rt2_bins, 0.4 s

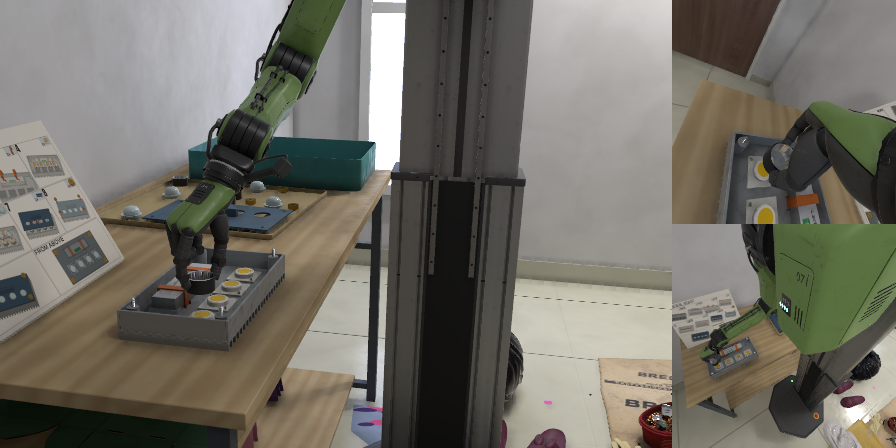R 394 -367 90, 1 -2 -100, 87 -49 2, 23, tips 15 21 124, 15 74 125, 6 45 63, -10 43 56. Base. Camera 1320 -9 461, -95 -16 -28, -17 99 2

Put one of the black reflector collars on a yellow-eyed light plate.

0 128 129 118 129 129 128 232 128 128 128 128 128 128 128 128 128 128 128 128 128 128 128
